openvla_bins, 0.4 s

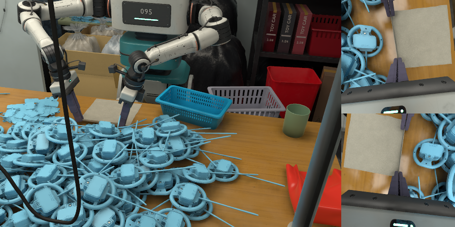R -342 16 1367, 23 85 47, -16 51 -85, 2. L -178 35 1347, -29 79 53, 17 -51 85, 2. Camera 749, 3 -86 -52

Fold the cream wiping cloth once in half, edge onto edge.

127 124 117 128 128 128 40 126 124 116 129 129 128 36
